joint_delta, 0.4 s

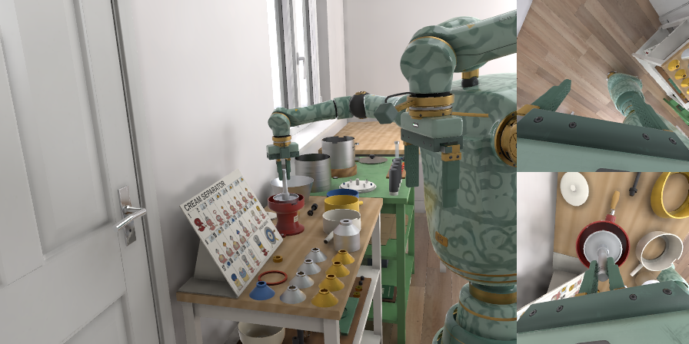R joints 114 82 -112 75 -117 100 -129, 430 -614 208, 0 0 -100, -100 -1 0, 17. L joints 9 138 5 111 164 -92 45, 391 380 424, 0 0 -100, 0 -100 0, 110. Torso joints 285. Base. Camera 769 1093 662, -14 -96 -24, -98 16 -8

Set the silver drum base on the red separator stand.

R485499499501512478511483 L500500500500500500500500 B500500500
